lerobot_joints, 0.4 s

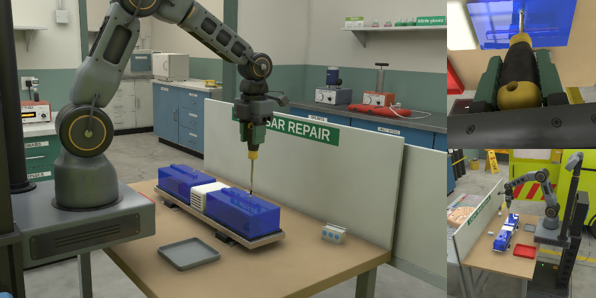R joints 10 17 106 0 56 -17, 483 -73 271, 1 0 -100, 13 -99 0, 33. Torso joints 581. Base. Camera -241 -951 513, 57 79 -23, 81 -58 2
{"j1.pos": 9.9, "j2.pos": 17.3, "j3.pos": 106.0, "j4.pos": 0.4, "j5.pos": 56.4, "j6.pos": -17.5, "grip.pos": 35, "t1.pos": 581.4, "forward.pos": 0.0, "left.pos": 0.0, "turn_left.pos": 0.0}

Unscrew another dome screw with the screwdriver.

{"j1.pos": 9.7, "j2.pos": 17.3, "j3.pos": 106.0, "j4.pos": 0.2, "j5.pos": 56.5, "j6.pos": 37.1, "grip.pos": 17, "t1.pos": 581.4, "forward.pos": 0.2, "left.pos": 0.0, "turn_left.pos": 0.0}
